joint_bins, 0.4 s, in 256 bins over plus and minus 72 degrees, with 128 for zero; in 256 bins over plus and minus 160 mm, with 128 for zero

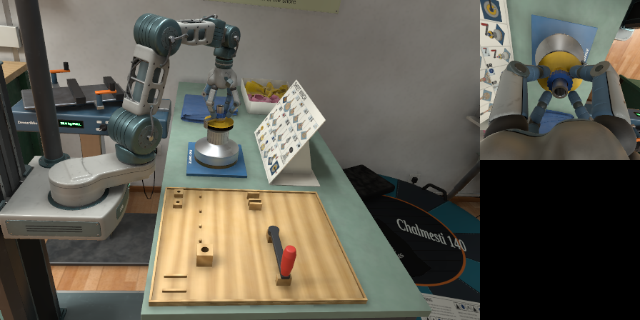R joints -28 -19 11 92 -1 77 -97, 457 354 1051, 0 0 -100, -82 58 0, 56, tips 0 -37 157, 37 0 158, 0 37 158, -37 0 157. Torso joints 578. Base. Camera 374 -851 1550, 13 86 -50, 99 -9 10

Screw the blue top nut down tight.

138 114 130 125 127 128 58 89 128 128 128 128 128 128 128 128 128 128 128 128 128 128 128 128
